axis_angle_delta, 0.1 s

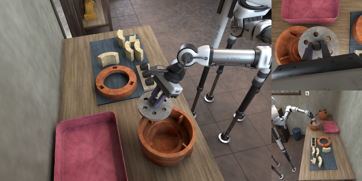R 801 -55 212, 52 -18 -84, -31 -95 1, 25. Base. Camera 1158 250 834, -43 -49 -76, -71 70 -5

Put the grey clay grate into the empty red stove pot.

position: 1.7 5.3 0.4; rotation: 0.11 -0.17 0.98 2.6; gripper: 0.0
